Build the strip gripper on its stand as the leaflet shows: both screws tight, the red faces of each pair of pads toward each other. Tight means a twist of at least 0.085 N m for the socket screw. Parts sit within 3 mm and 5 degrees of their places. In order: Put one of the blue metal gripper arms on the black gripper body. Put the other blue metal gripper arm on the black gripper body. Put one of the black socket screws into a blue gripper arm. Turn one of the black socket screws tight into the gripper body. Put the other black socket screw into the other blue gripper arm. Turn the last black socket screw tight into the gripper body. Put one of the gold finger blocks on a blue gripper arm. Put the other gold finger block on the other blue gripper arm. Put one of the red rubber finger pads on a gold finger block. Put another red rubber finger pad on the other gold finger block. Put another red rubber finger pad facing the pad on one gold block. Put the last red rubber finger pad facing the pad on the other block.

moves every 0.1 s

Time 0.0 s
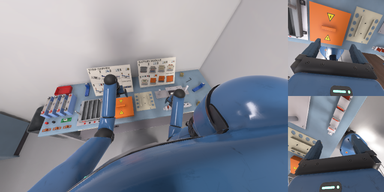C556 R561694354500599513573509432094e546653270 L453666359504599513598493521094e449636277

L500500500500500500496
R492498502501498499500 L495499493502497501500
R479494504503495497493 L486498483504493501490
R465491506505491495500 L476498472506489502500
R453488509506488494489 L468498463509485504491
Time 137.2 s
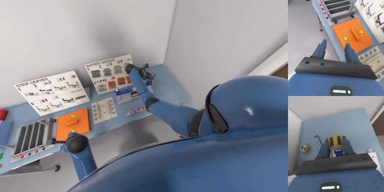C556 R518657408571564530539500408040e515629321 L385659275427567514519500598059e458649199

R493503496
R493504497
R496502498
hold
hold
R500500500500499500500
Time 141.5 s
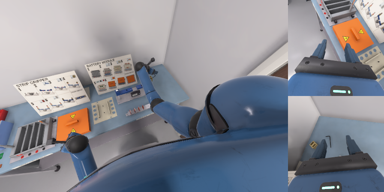C556 R525655426554564555571500430063e523632322 L385659275427567514519500598059e458649200

R500500500
B504502500
B510506500
B518510500
B524513500
B529516500
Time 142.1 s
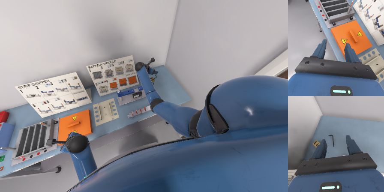C556 R525655427554564555571501430063e522633322 L384659276427567514519499598059e457649200

B531518500
B533519500
B532518500
B530517500
B526515500
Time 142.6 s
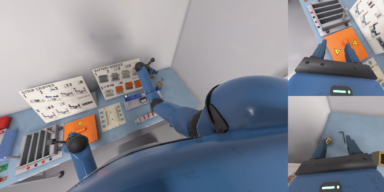C556 R525655426554564555571500430063e524632321 L385659275427567514519500598059e458649199

B521512499
B515508499
B508504500
hold
hold
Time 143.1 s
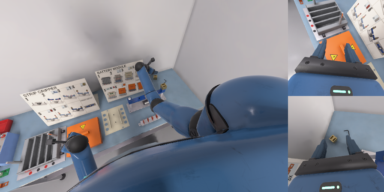C556 R525655426554564555571500430063e524632321 L385659275427567514519500598059e459649199

R509500510500493500500
R514505524500486500500
R515520532500478500500
R514535533500472500500
R511545525500471500500
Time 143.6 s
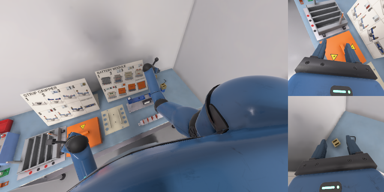C556 R531663439535564568589500454063e531634322 L385659275427567514519500598059e458649199

R506548515501474501500
R502544508501479501500
R500538505500483500500
R499529504500487500500
R500521502500490500500
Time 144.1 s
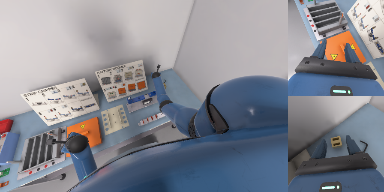C556 R532685444508564576599500489063e538636321 L385659275427567514519500598059e458649200

R500511501
hold
hold
R500500499
hold
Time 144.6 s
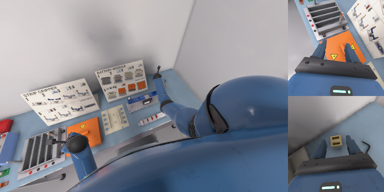C556 R532688445505564576600500494063e539636322 L385659275427567514519500598059e458649200

hold
hold
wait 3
R499500500
hold
hold
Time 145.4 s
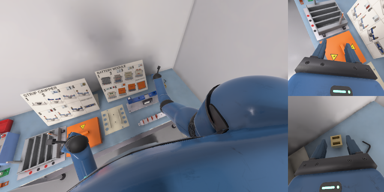C556 R532688445505564576600500494063e539635322 L385659275427567514519500598059e458649199

hold
R500509505
R500518509501500500487
R501525508
R501533505
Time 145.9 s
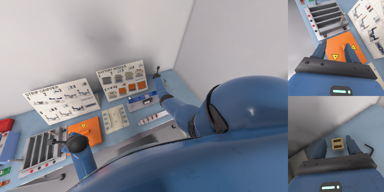C555 R532690452505561579600500494063e539630333 L385659277427567515519498598059e459649204

R502507506499500500500
hold
hold
hold
hold
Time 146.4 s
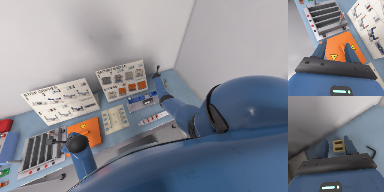C556 R532689450505562579600500494050e539630329 L385659276427567514519499598059e459649200

R502500501500500500500
R501497503
R501493503
R500492501
hold
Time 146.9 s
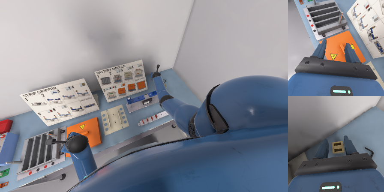C556 R531687450505562579600500494050e538631327 L384659275427567514519500598059e457649199

hold
hold
hold
R501500498496500500504
R501500495491500501510
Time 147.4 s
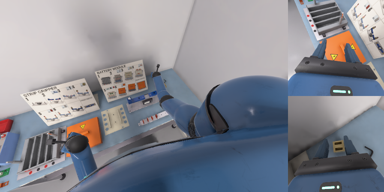C556 R531687450505563577600500494050e538631327 L385659275427567514519500598059e458649200

R501499493489500501500
R501499492488500501510
R501499493489500501500
R501499494491500500500
R501500496494501500500
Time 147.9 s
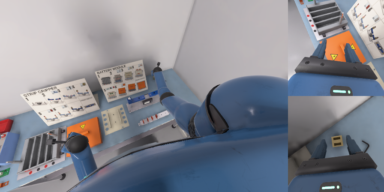C556 R532686446504578562600500494064e538628331 L385659275427567514519500598059e458649200

hold
hold
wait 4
R501499500
hold
R501500500
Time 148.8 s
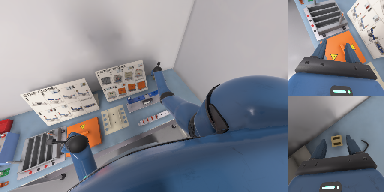C556 R532686446504579561600500493064e538627331 L385659275427567514519500598059e458649199

hold
hold
R500509503
R500518506500499500486
R501522506
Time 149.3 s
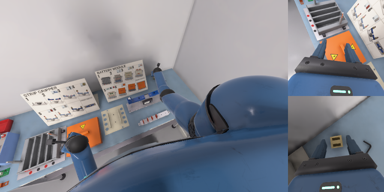C556 R532691448504579561600500494064e538624334 L385659275427567514519500598059e458649200

R501519504
R500511501
R499503500
hold
R500499499500500500460
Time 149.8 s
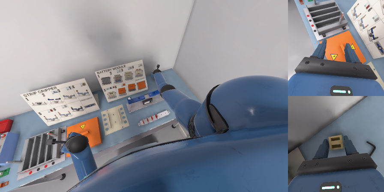C556 R532696448504579562600500494050e538619339 L385659275427567514519500598059e458649199

R500500500500500500460
R500500500500500500490
R500500500500500500490
R500500500500500500490
hold
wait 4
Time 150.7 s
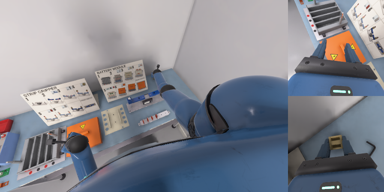C556 R532696448504579562600500494040e538619338 L385659275427567514519500598059e458649200

R500494500
R500488499
R498481493
R496476485
R495473480
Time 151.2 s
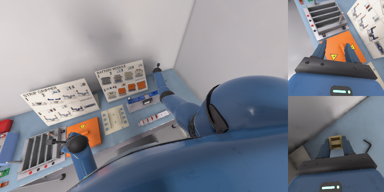C556 R531688445504579561600500494040e538628330 L385659275427567514519500598059e458649199

R494469476500499500500
R493465470
R491462466500499500500
R489459463
R485458459500498500500
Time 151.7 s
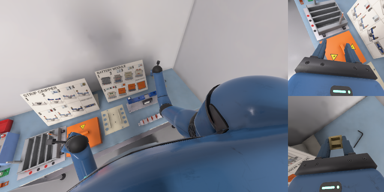C556 R527669428503579562600500496040e538640315 L385659275427567514519500598059e458649199

R480462456500496500500
R473469455500495500500
R467477455500493500500
R461485455500491500500
R457493456499490500500
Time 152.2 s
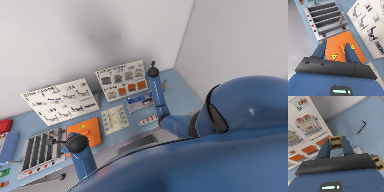C556 R511654403496578562600500507040e535647300 L385659275427567514519500598059e458649200

R455498457499489500500
R453500458500488500500
R453500458500488500500
R454501458500489500500
R458501461500490501500
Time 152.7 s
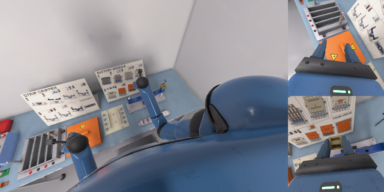C556 R487654380483579560596499528040e533650288 L385659275427567514519500598059e458649200

R463501467500491501500
R469501473500492500500
R477501480500494500500
R486500488499496500500
R494500495
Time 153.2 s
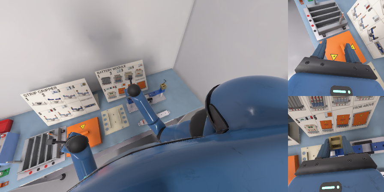C556 R472654367476579557592500539040e532651283 L385659275427567514519500598059e458649200

hold
hold
hold
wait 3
R499500493
R498501487
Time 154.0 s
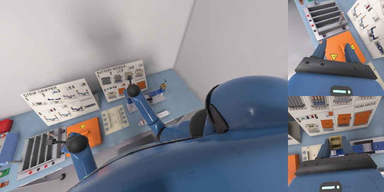C556 R472654365476579556592500540040e532651283 L385659275427567514519500598059e458649199

R498501484
R498501484500501500500
R498503485
R498503486
R499502491
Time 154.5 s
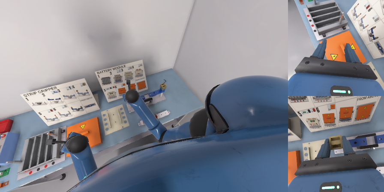C556 R471656358476579557592500539040e534652278 L385659275427567514519500598059e458649200

hold
hold
hold
R500500500
R500502500
R500504500
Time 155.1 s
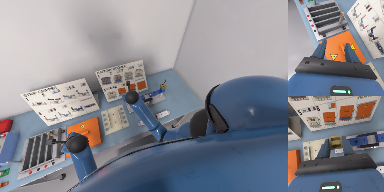C556 R471657356476579557592500539040e535652277 L385659275427567514519500598059e458649199

R500505500
R500504500
R500504500
R500504500
R500504500
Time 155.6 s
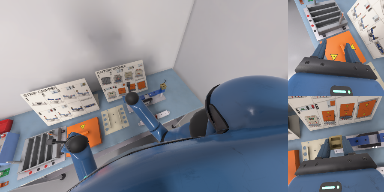C556 R470659356476579557592500539040e536652277 L385659275427567514519500598059e458649200

R500503500
hold
hold
R500501500500500500514
hold
hold
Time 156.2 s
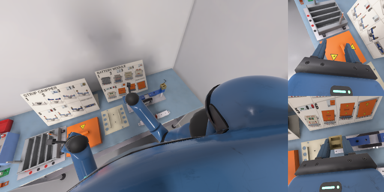C556 R470660357476579557592500539041e536652276 L385659275427567514519500598059e458649200

hold
R500500500
hold
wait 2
R507493484
R515491470500502500497
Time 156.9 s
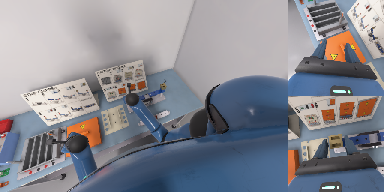C556 R471660356476579557592500539054e538653275 L385659275427567514519500598059e458649199

R527506471501514501500
R537524480502528501500
R541533486503534500500
R540535489503533500495
R534532491503529500500
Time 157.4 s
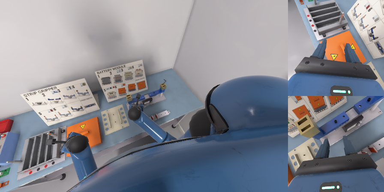C556 R490671343504576565600501493046e551653264 L385659276427567514519500598059e458649200

R528527492502525499500
R522519494501519499500
R516513495501513500500
R508507497501507500500
hold
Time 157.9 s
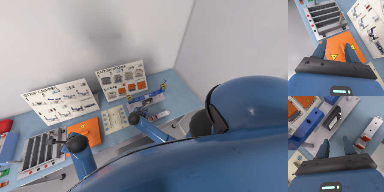C556 R501681340524574563593501463046e554653263 L385659275427567514519500598059e458649200

R500500500
hold
R500499500
R500495500e499496501 L500495500e500495500
R500488500e499488501 L500487500e500488500
R500480500e499482501 L500480500e500482501
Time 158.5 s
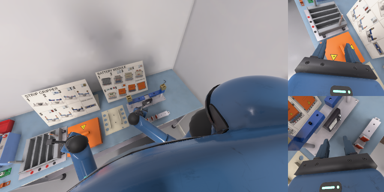C556 R501680340525574562593501462046e554654263 L385658275427567514519500598059e458650200

R500475500e498480501 L500475500e499480502
R500474500e498480501 L500475500e499480502
R500478500e499480501 L500478500e500480501
R500481500e499480500 L500481500e500480499
R500481500e500480500 L500481500e500480499
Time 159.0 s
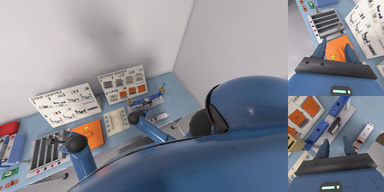C556 R501679340525574562593501463046e553654263 L385657275427567514519500598059e458651200

R500484500e500480500 L500483500e501479498
R500490500e501484500 L500490500e501483497
hold
hold
hold
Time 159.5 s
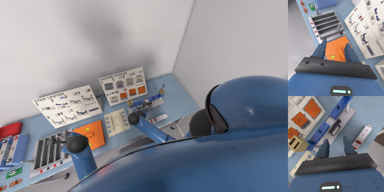C556 R501681340525574562593501463046e554653263 L385659276427567514519500598059e458649200

hold
R502501499500502500500
R509507496500508499500
R518515494501515499500
R526523491502522499500
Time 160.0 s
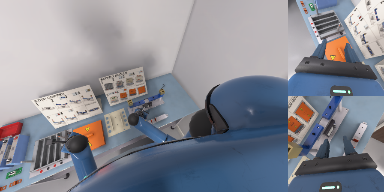C556 R506685338535573558585500448046e554653263 L385659276427567514519500598059e458649200

R532529488502527498500
R534530487502529498500
R532528487501528498500
R526524489501524498500
R521520490501519499500
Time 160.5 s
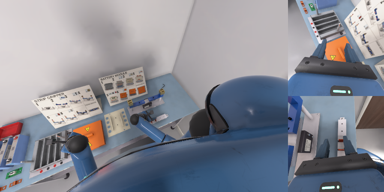C556 R523701332562570536550500414046e551653264 L385659275427567514519500598059e458649200

R516515492500514499500
R512510494500510499500
R506505497500506500500
hold
hold
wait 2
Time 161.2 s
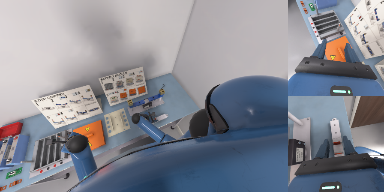C556 R527704330566570528538500408046e550653264 L385659276427567514519500598059e458649200

R502508501
R505517502500500500491
R505519502
R503517501
R501511500
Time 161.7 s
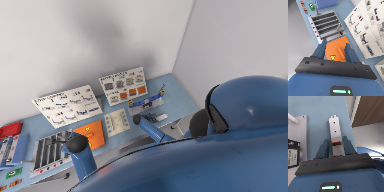C556 R529712330567569528538500408046e550653264 L385659275427567514519500598059e458649200

R500504500500500500500
R500500500
R500499500500500500464
hold
hold
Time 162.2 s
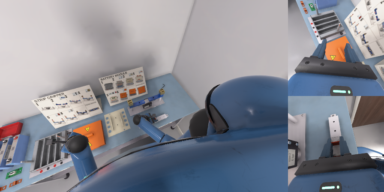C556 R529713331567569528538500408025e549653265 L385659276427567514519500598059e458649200

hold
hold
hold
R500490500
R499480501500499500500
R489478508500493500500
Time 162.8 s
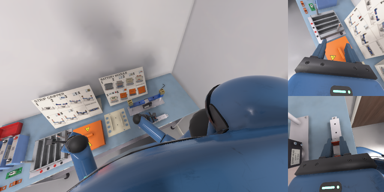C556 R528708331566570529540500408025e550653264 L385659276427567514519500598059e458649200

R478479515500487499500
R472481520500484499500
R472484520500483500500
R475486518500485500500
R480489515500487500500
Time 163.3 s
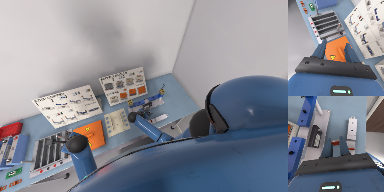C556 R514699341556569546564499424025e547653267 L385659275427567514519500598059e458649200

R485492511500490500500
R489494507501493501500
R494496504
R498499501500499500500
R500500500
